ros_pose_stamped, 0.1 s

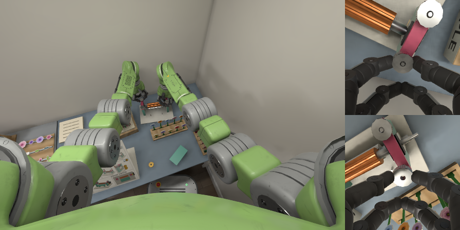R 584 41 143, -6 3 -100, -30 -96 -1, 18, tips 18 -16 146, 18 18 146, -18 4 145, -18 -7 145. L 645 216 111, 0 0 -100, -57 82 0, 16, tips 19 16 145, 18 -16 146, -18 -5 145, -18 4 146. Base. Head 0 62. Camera 101 2 895, 47 0 -88, 0 -100 0
right_pose: {position: {x: 0.5837, y: 0.0411, z: 0.1428}, orientation: {x: -0.988, y: 0.149, z: 0.033, w: 0.012}}
right_gripper: {position: 0.0182}
right_thumb: {thumb_x: 0.0183, thumb_y: -0.0162, thumb_z: 0.1461}
right_index: {index_x: 0.0184, index_y: 0.0180, index_z: 0.1460}
right_middle: {middle_x: -0.0184, middle_y: 0.0037, middle_z: 0.1451}
right_ring: {ring_x: -0.0184, ring_y: -0.0073, ring_z: 0.1451}
left_pose: {position: {x: 0.6452, y: 0.2158, z: 0.1106}, orientation: {x: -0.297, y: 0.955, z: 0.001, w: 0.001}}
left_gripper: {position: 0.0159}
left_thumb: {thumb_x: 0.0189, thumb_y: 0.0159, thumb_z: 0.1450}
left_index: {index_x: 0.0184, index_y: -0.0160, index_z: 0.1458}
left_middle: {middle_x: -0.0184, middle_y: -0.0050, middle_z: 0.1449}
left_ring: {ring_x: -0.0184, ring_y: 0.0036, ring_z: 0.1455}
base: {forward: 0.0000, left: 0.0000, turn_left: 0.000}
head: {pan: 0.000, tilt: 1.081}

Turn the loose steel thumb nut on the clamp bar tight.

right_pose: {position: {x: 0.5832, y: 0.0409, z: 0.1432}, orientation: {x: -0.988, y: 0.149, z: 0.033, w: 0.013}}
right_gripper: {position: 0.0036}
right_thumb: {thumb_x: 0.0183, thumb_y: -0.0070, thumb_z: 0.1430}
right_index: {index_x: 0.0234, index_y: 0.0050, index_z: 0.1410}
right_middle: {middle_x: -0.0184, middle_y: -0.0093, middle_z: 0.1389}
right_ring: {ring_x: -0.0184, ring_y: 0.0052, ring_z: 0.1391}
left_pose: {position: {x: 0.6465, y: 0.2136, z: 0.1119}, orientation: {x: -0.226, y: 0.974, z: 0.001, w: 0.001}}
left_gripper: {position: 0.0009}
left_thumb: {thumb_x: 0.0186, thumb_y: -0.0189, thumb_z: 0.1228}
left_index: {index_x: 0.0184, index_y: 0.0334, index_z: 0.1073}
left_middle: {middle_x: -0.0184, middle_y: 0.0393, middle_z: 0.1038}
left_ring: {ring_x: -0.0184, ring_y: -0.0426, ring_z: 0.1021}
